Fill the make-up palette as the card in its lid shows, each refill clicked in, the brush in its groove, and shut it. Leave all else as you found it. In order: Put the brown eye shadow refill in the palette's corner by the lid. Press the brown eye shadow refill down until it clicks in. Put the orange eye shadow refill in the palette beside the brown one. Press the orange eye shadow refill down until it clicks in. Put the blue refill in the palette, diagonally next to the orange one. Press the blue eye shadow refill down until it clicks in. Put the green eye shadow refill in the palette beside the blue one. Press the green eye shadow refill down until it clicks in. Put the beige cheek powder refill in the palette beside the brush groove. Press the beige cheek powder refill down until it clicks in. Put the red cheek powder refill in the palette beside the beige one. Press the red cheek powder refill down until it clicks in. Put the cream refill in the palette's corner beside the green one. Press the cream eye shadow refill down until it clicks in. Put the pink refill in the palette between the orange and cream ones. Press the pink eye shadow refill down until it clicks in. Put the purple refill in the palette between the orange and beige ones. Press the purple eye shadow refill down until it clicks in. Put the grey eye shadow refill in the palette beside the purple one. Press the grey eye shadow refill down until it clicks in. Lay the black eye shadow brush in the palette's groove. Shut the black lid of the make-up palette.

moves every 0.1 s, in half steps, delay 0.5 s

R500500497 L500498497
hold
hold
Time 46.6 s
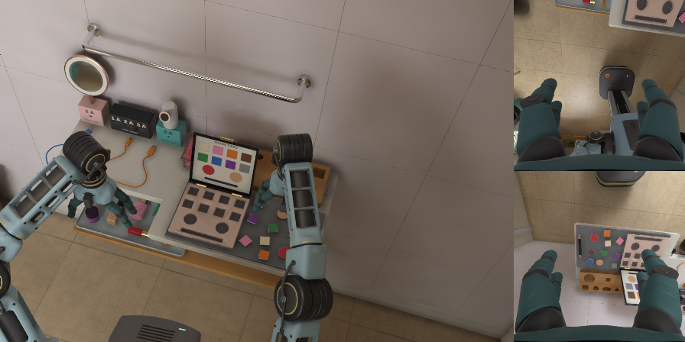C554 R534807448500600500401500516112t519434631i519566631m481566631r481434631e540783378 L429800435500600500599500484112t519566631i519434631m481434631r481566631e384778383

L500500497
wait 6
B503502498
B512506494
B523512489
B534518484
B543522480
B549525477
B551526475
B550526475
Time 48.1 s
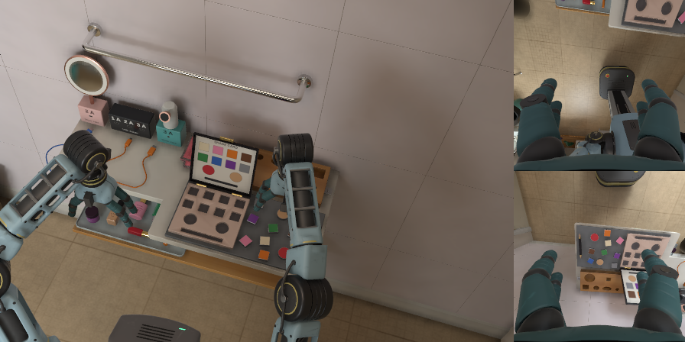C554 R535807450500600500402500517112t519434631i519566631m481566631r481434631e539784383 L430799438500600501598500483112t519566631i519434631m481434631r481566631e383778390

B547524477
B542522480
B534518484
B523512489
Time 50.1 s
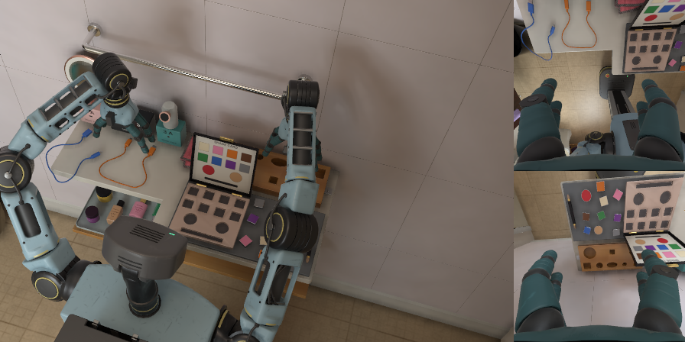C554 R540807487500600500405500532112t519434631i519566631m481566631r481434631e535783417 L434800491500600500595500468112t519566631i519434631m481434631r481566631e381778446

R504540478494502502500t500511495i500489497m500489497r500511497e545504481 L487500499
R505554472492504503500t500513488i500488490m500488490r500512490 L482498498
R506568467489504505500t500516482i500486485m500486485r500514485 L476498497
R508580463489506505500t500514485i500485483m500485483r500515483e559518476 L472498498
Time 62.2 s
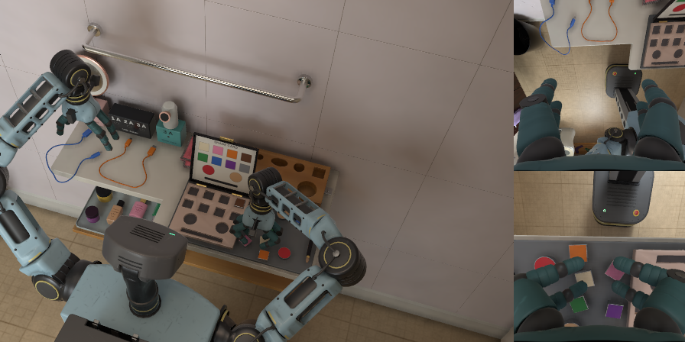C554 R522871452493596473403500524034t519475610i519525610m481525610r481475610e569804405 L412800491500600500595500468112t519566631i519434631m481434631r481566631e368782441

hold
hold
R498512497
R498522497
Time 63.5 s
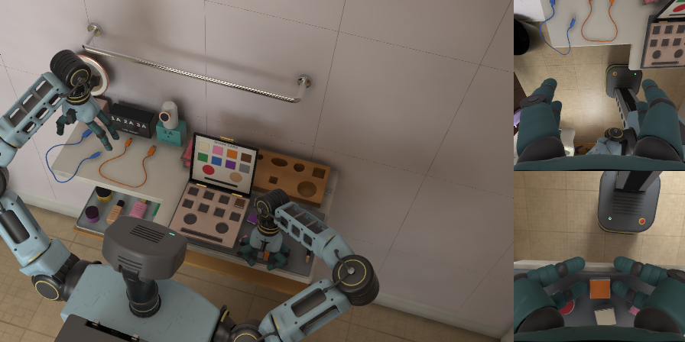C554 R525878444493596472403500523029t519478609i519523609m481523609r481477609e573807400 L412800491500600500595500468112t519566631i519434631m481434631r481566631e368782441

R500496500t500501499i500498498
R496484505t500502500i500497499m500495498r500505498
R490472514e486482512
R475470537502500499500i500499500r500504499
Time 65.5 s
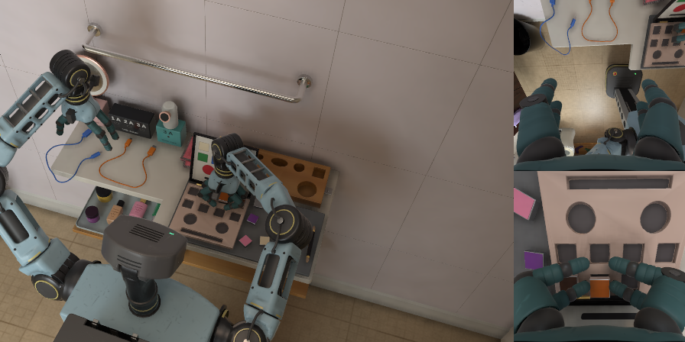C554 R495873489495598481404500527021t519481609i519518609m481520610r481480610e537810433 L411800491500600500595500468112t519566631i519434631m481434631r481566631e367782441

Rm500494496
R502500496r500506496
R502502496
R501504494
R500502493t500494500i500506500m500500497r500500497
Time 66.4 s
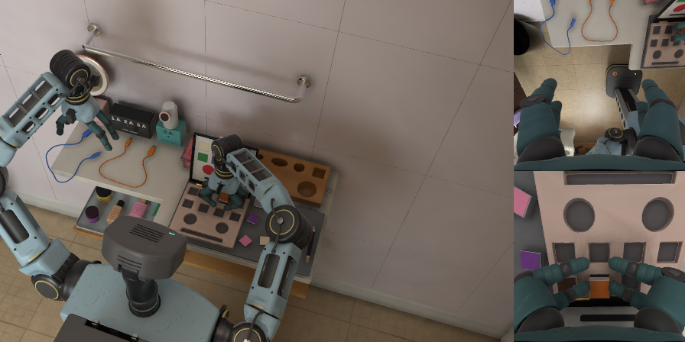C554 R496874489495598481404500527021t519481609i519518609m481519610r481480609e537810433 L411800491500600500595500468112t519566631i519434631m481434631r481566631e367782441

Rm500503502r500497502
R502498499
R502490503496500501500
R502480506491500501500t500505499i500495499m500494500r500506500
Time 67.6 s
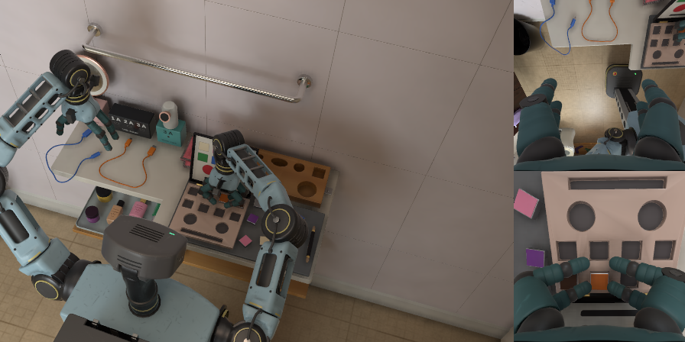C554 R496872489493597475404500527015t519485609i519516609m481515609r481485609e534811435 L411800491500600500595500468112t519566631i519434631m481434631r481566631e367782441

Rt500501500i500499500m500499500r500501500
R502506496t500502501i500499501m500499501r500501501
R503520498t500501499i500498499m500498499r500502499
R503532498t500500501i500500501m500500501r500500501
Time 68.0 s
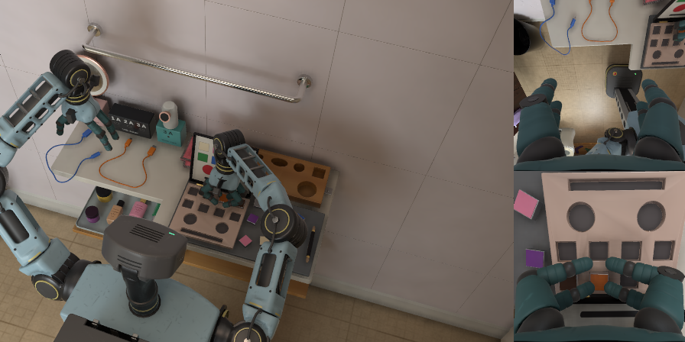C554 R496872489493597475404500527011t519486609i519514608m481513608r481487608e534811435 L411800491500600500595500468112t519566631i519434631m481434631r481566631e367782441

R502534499t500501500i500500501r500500501
R500534497
hold
Rm500503506r500498506
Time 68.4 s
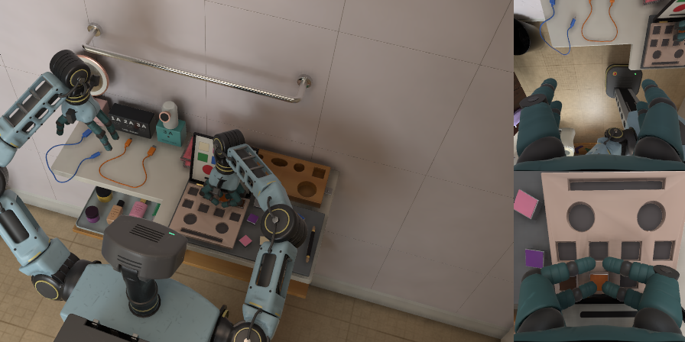C554 R496873489493597475404500527006t519489609i519511609m481511608r481489608e534812435 L411800491500600500595500468112t519566631i519434631m481434631r481566631e367782441

Rm500503507r500498507
Rm500503508r500498508
Rm500504509r500497509
R503514498r500497510
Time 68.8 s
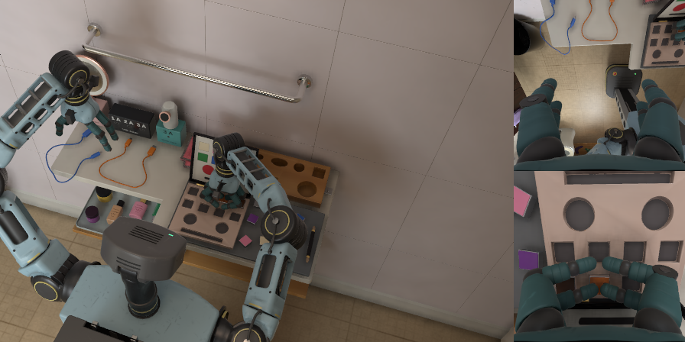C554 R496875489493597477404500527005t519490609i519511609m481509604r481491604e535813435 L411799490500600500595500468112t519566631i519434631m481434631r481566631e368782441

R503494498m500505510
R507484495493498500500m500504509
R513482494494492502500m500505508r500496508
R537484486497480502500m500505506r500495506
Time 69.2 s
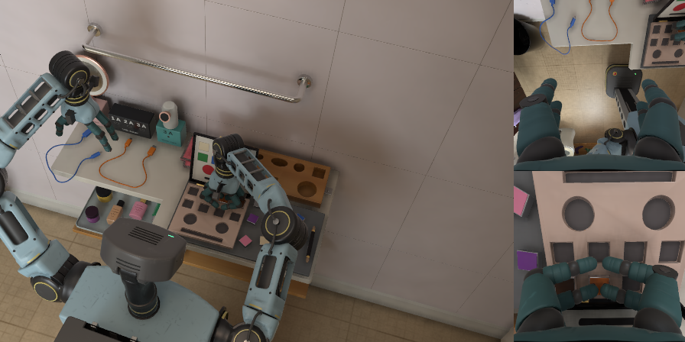C554 R496875489493597478404500527005t519490609i519511609m481509604r481491604e535812435 L411800491500600500595500468112t519566631i519434631m481434631r481566631e368782441

R572488477498460501500m500504503
R615490469502438499500t500489500i500510500m500511497r500489497
R653494464502416499500t500484501i500515501m500513496r500487496
R678496461502400499500m500510496r500489496e592486440
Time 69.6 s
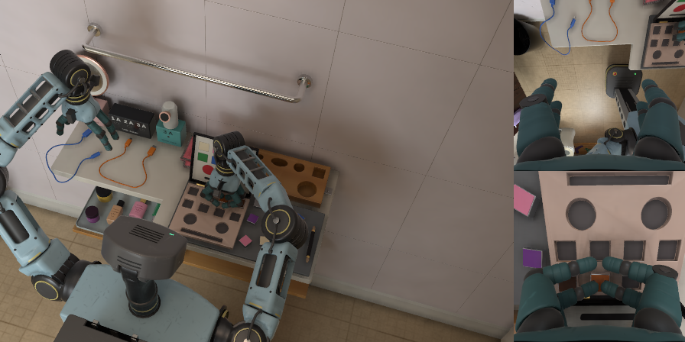C554 R497873490494597476403500526005t519490609i519511609m481511612r481490612e535811435 L411800492500600500595500468112t519566631i519434631m481434631r481566631e368782441

R688498459502394499500i500508500r500494497e594490429
R676502462502400499500t500498500e586496428
R649504469500414500500m500501499
R609506478500436500500
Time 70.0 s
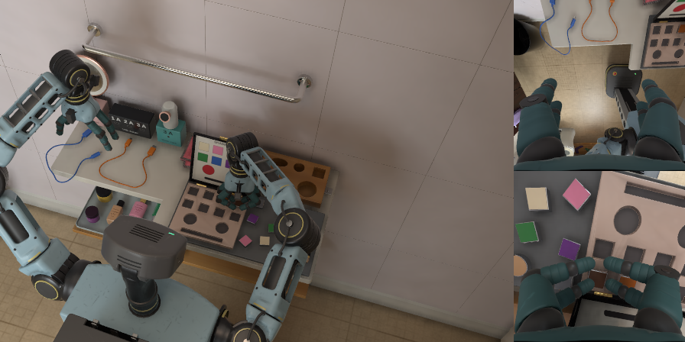C554 R515871485502597476400500491020t519481609i519518610m481520613r481481613e546809429 L411800491500600500595500468112t519566631i519434631m481434631r481566631e367782441

R568508486500460500500
R536510492500478497500
R515508497
R503506498
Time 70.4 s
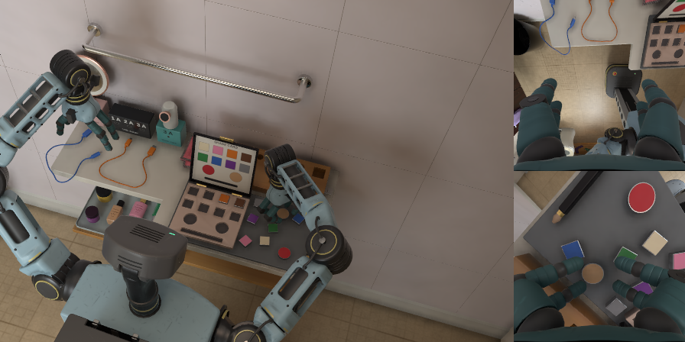C554 R546872479514597483424500435035t519474610i519526610m481525611r481475610e562808416 L412800491500600500595500468112t519566631i519434631m481434631r481566631e367782441

hold
hold
hold
hold
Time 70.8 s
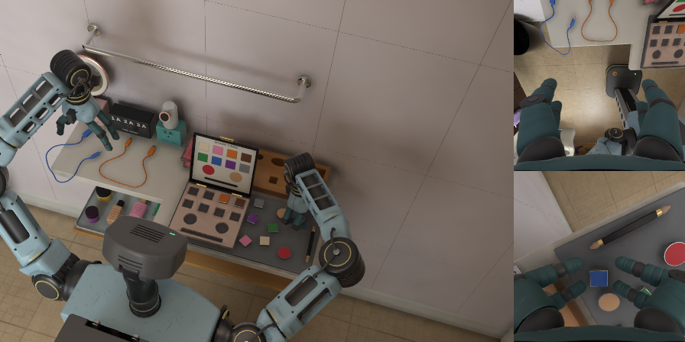C554 R556873478517597486437500422035t519474610i519526610m481526610r481475610e566810412 L412800491500600500595500468112t519566631i519434631m481434631r481566631e367782441

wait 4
R499510498
R499522498
R499524498
R499518498t500504499i500496499m500496499r500504499
R499510498
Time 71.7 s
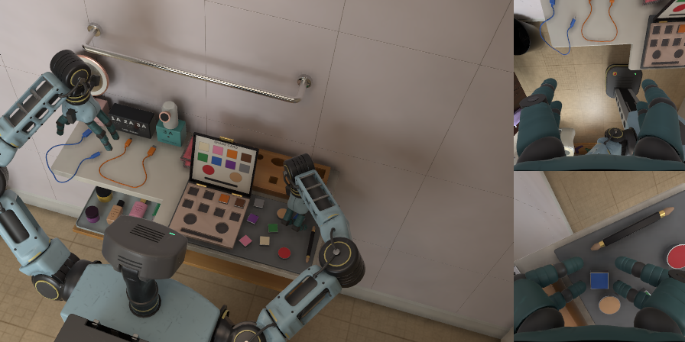C554 R556874478518597486437500422035t519474610i519526610m481526610r481475610e566810412 L412800491500600500595500468112t519566631i519434631m481434631r481566631e367782441

Rt500504499r500504499
Rt500501499i500499499m500499499r500501499
Rt500502499i500496498m500496498r500503498
Rt500503500i500496500m500496500r500503500
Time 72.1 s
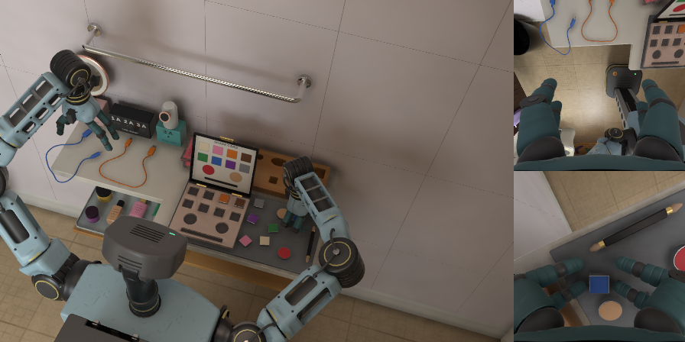C554 R555877478518597486437500422034t519475610i519525610m481525610r481475610e567811413 L412800491500600500595500468112t519566631i519434631m481434631r481566631e367782441

Rt500501500i500498499m500498499r500502499
Rt500502499i500498498m500497498r500504498
R499496498t500501499i500498499m500497498
R496484498500502500500t500502499i500497499m500495498r500505498
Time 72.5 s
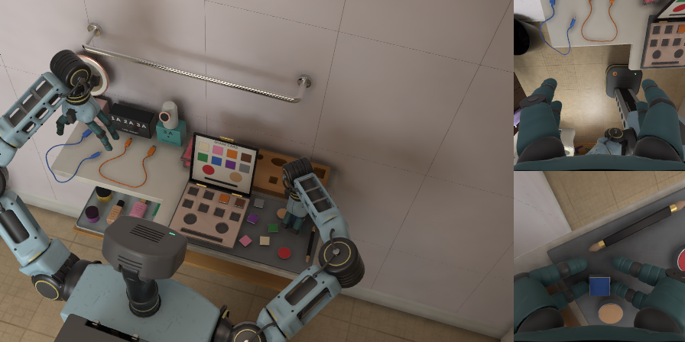C554 R555878478518597486437500422027t519479608i519522609m481522609r481479609e567811413 L412800491500600500595500468112t519566631i519434631m481434631r481566631e367782441

R489472498501506502500
R467468499501516502500
R444472500501526502500
R411480501501540502500
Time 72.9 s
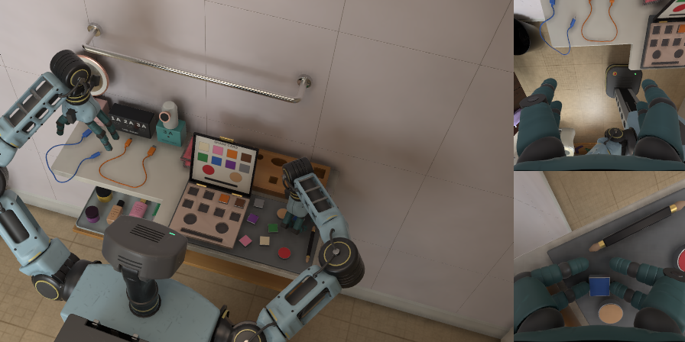C554 R555878478518597486437500422021t519481608i519518607m481520608r481480608e567811413 L412800491500600500595500468112t519566631i519434631m481434631r481566631e367782441

R380486503502554503500e456484538
R351492504504568502500
R332496508504576502500
R320500508505582504500
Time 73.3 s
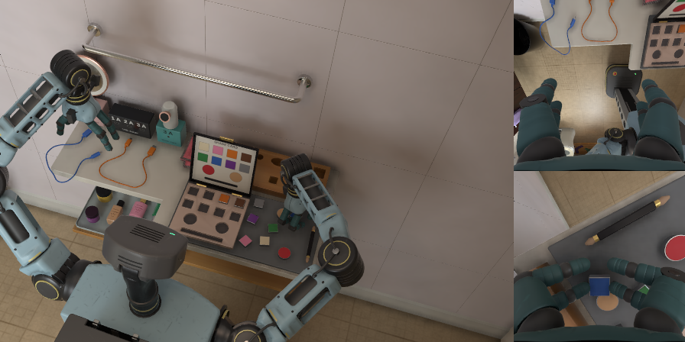C554 R550873478516598485431500428018t519482607i519516607m481520609r481480608e565809414 L412800491500600500595500468112t519566631i519434631m481434631r481566631e367782441

R319502510505582504500
R330500509505576504500
R349500511504568502500
R379502509504556502500
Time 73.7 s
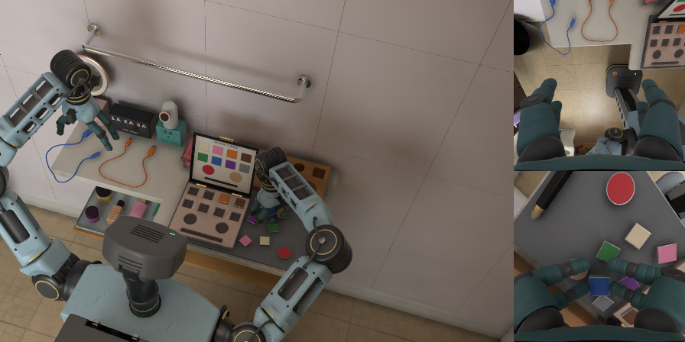C554 R525871479509598482409501459018t519482607i519516607m481520609r481480608e556806421 L412800491500600500595500468112t519566631i519434631m481434631r481566631e368782441

R410506507504542502500
R443508503504526502500
R471510501502514503500
R489510498
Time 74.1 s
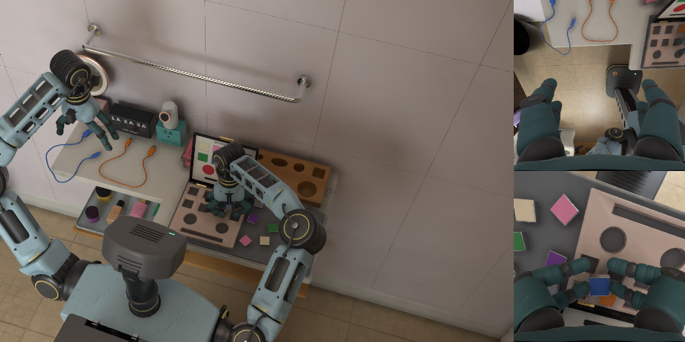C554 R494871481500598483400501506018t519482607i519516607m481520609r481480608e541806430 L411800491500600500595500468112t519566631i519434631m481434631r481566631e368782441

R496508498501502502500
hold
hold
hold
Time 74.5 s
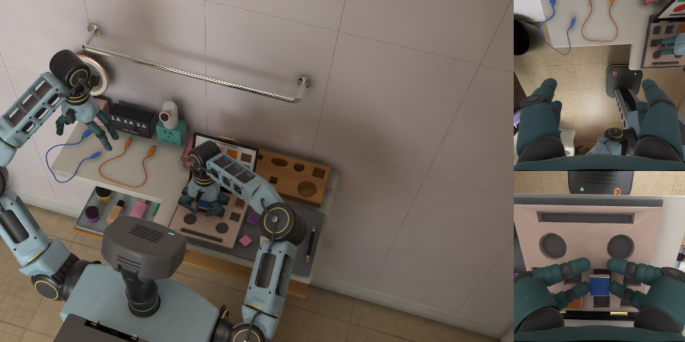C554 R482873482497599485403501526018t519482607i519516607m481520609r481480608e533806433 L411800491500600500595500468112t519566631i519434631m481434631r481566631e368782441

hold
hold
hold
R503498498
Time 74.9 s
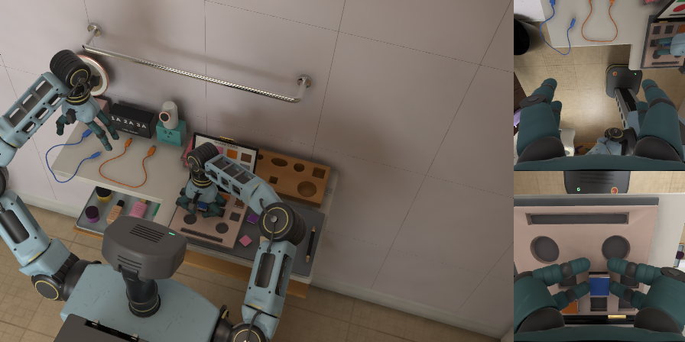C554 R481874482496599485404500527018t519482607i519516607m481520609r481480608e533807433 L411800491500600500595500468112t519566631i519434631m481434631r481566631e368782441

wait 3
R503504498500502500500
R503510498
R502510496
R501504494m500496498
R501500494t500498501i500502501m500498499r500502499
Rt500495502i500506503m500502501r500498501
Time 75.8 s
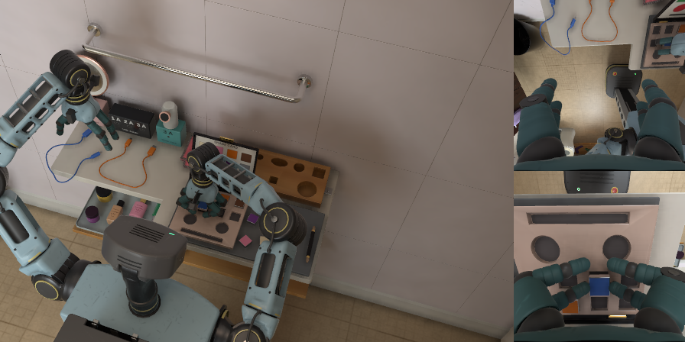C554 R481874482496599485404500527018t519482607i519516607m481520609r481480608e533807433 L411800491500600500595500468112t519566631i519434631m481434631r481566631e368782441

Rt500493502i500509503m500505501r500495501
Rm500505501r500494501
Rt500496501m500504501
Rm500503501r500498501
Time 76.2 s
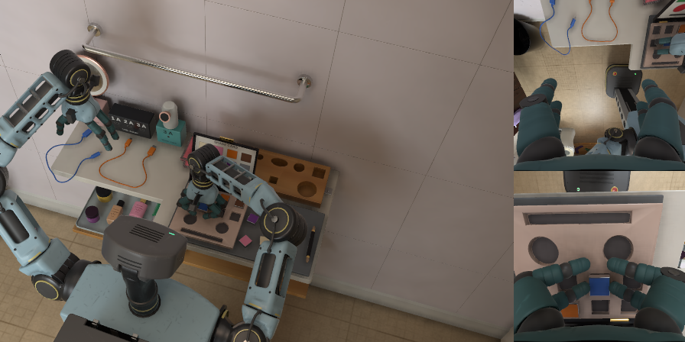C554 R481876482496599485404500528018t519482607i519516607m481520609r481480608e534807433 L411800491500600500595500468112t519566631i519434631m481434631r481566631e368782441

hold
R500498497498500501500m500502500
R500486497494500502500m500502501
R500476497488498504500t500505499i500495499m500496499r500505499
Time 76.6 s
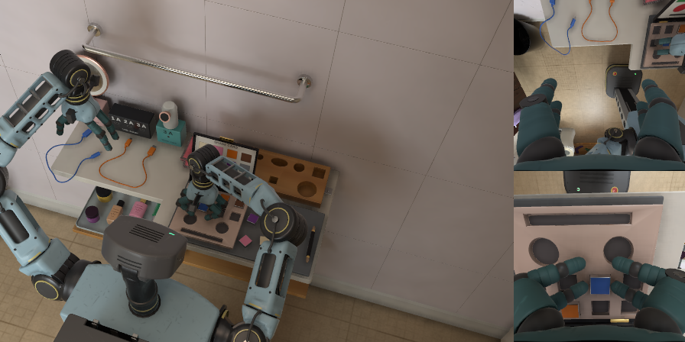C554 R481875482496599485404500528032t519476609i519524610m481524609r481476609e534807433 L411800491500600500595500468112t519566631i519434631m481434631r481566631e368782441

R500478497486498505500t500511499i500489499m500489499r500511499
R500488497486498505500i500489499
Rt500509500i500491500m500490500r500509500
R500500497496500501500t500502499i500497498m500497498r500503498
Rt500504500i500496500m500496500r500504500
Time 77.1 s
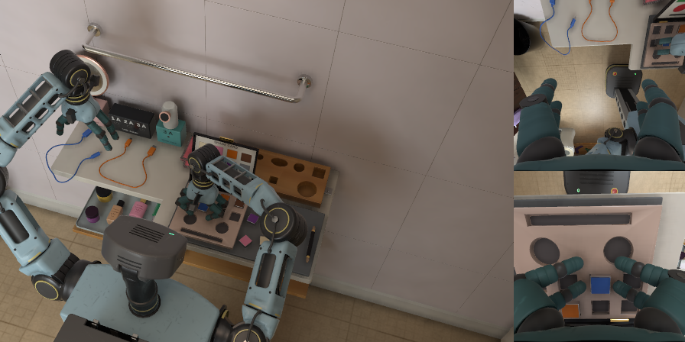C554 R481874482495598483404500528034t519474610i519525610m481526610r481475610e533807434 L411800491500600500595500468112t519566631i519434631m481434631r481566631e368782441

Rt500501499i500498499m500498499r500502499
Rt500503498i500496498m500496498r500504498
R502500499t500501500i500499500m500499500r500501500
R502514499t500502500i500498499m500498499r500502499
